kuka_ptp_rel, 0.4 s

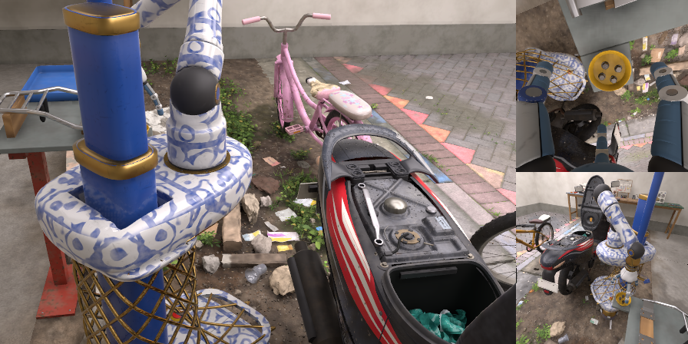R joints -31 45 55 108 -46 53 104, 199 421 93, -1 0 -100, 100 7 -1, 142, tips 0 -84 147, 71 41 146, -71 41 147. Torso joints 478. Base. Camera -696 -799 705, 68 55 -49, 64 -77 3

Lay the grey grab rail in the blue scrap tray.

PTP_REL {A1 5.83, A2 -1.38, A3 3.16, A4 -0.91, A5 0.58, A6 3.34, A7 -6.84}
GRIP(121.5)
SET_thumb({thumb_x 0.0, thumb_y 14.9, thumb_z 0.3})
SET_index({index_x -12.8, index_y -7.8, index_z 0.8})
SET_middle({middle_x 12.8, middle_y -7.8, middle_z 0.8})
